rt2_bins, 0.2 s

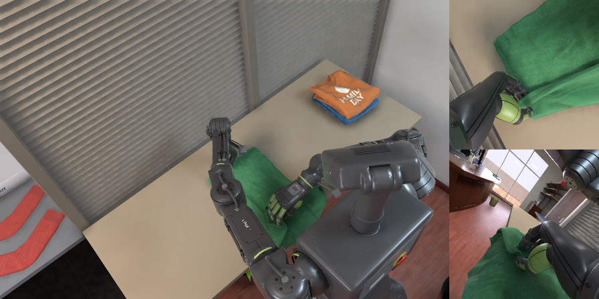R 295 -7 37, 0 47 -89, 9 88 46, 21, tips 15 28 124, 21 64 125, 4 65 125, -13 63 121, -28 65 110. L 591 18 35, 0 60 -80, -13 79 60, 22, tips 15 -28 125, 21 -65 125, 4 -65 125, -13 -64 122, -28 -66 109. Base. Camera -174 439 1290, 52 -31 -79, -63 -77 -12

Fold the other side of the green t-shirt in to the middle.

0 128 124 129 123 129 128 176 128 125 128 128 132 128 128 132 128 128 132 128 128 132 128 128 124 130 120 128 128 179 128 130 128 128 126 128 128 125 128 128 125 128 128 125 128 128 128 128
